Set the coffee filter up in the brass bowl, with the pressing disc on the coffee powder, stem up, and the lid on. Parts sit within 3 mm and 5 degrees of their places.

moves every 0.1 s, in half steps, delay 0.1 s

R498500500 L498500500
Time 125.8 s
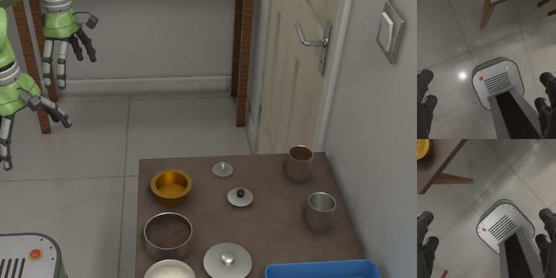C540 R416673454514599501439509422126t518426647i518574647m482574647r482426647e339645446 L422673520506599488471491405126t518574647i518426647m482426647r482574647e350642545

B503500500
B512500500
B523500501
B533500501
B542500501
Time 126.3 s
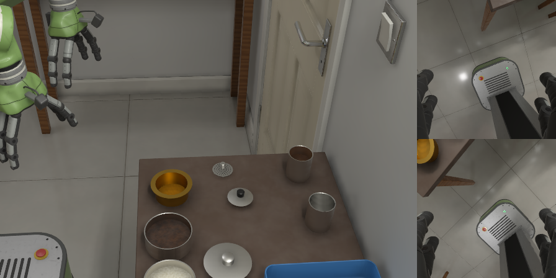C540 R422672455514599501439510422126t518426647i518574647m482574647r482426647e344645447 L427672520507599488471491405126t518574647i518426647m482426647r482574647e355642545

B550500501
B554500502
B555500502
B553500501
B550500501
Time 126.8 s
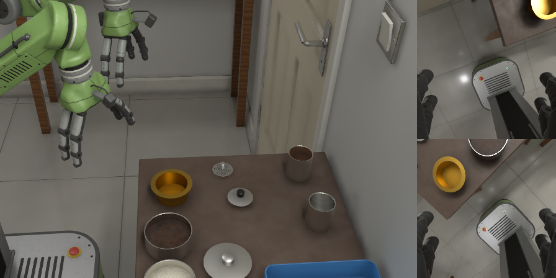C540 R452673458514599501439509421126t518426647i518574647m482574647r482426647e372645449 L458673524506599488472491405126t518574647i518426647m482426647r482574647e382642548

B544500501
B536500501
B527500501
L494496499 B516500501
R492496500
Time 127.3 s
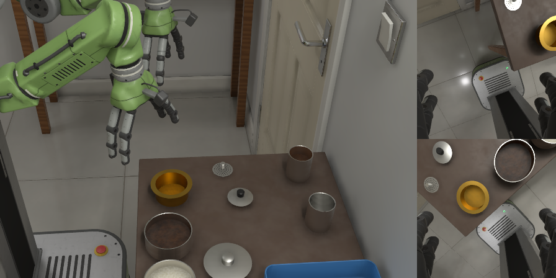C540 R473673460513599501439509421126t518426647i518574647m482574647r482426647e394645451 L478673526506599488472490404126t518574647i518426647m482426647r482574647e404642550

hold
hold
hold
hold
hold
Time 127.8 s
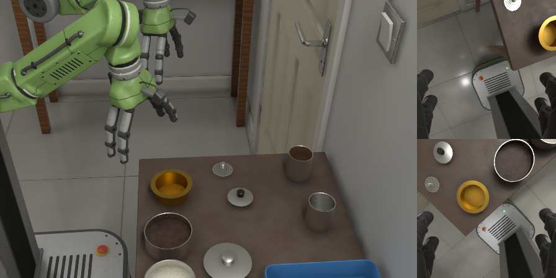C540 R472672460514599501439509421126t518426647i518574647m482574647r482426647e395645452 L477673526507599488472491404126t518574647i518426647m482426647r482574647e405642550

hold
hold
hold
R514502497t500501500i500499500m500499500r500501500
R538508496500498498500t500507500i500494500m500494500r500506500
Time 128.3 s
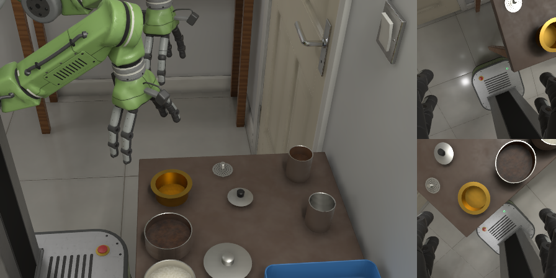C540 R473673460514599501439509421126t518426647i518574647m482574647r482426647e396645452 L478673526506599488472491404126t518574647i518426647m482426647r482574647e406642550

R568514494497492497500t500512500i500488500m500488500r500512500
R591520493495484495500t500511500i500489500m500489500r500511500
R602524491494480493500t500509499i500490499m500490499r500510499
R604524490494478491500t500506500i500489500m500489500r500511500
R602522491494476489500t500505500i500489500m500489500r500511500
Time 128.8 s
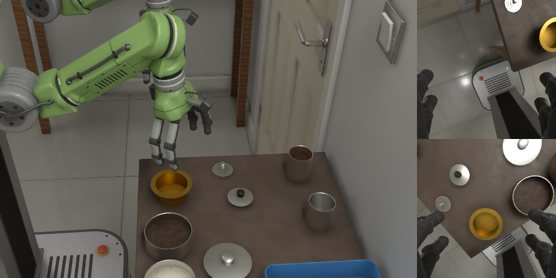C540 R495678458517599500450508414101t518441647i518558647m482558647r482442647e413648453 L478673526506599488472491404126t518574647i518426647m482426647r482574647e405642550

R602520491494474489500t500505500i500488500m500488500r500512500
R602520491494474489500t500507500i500490500m500490500r500510500
R602522491494476489500t500508500i500496500m500496500r500504500
R604522490494476489500t500508500i500497500m500497500r500503500
R604522490493476487500t500498500i500497500m500497500r500503500
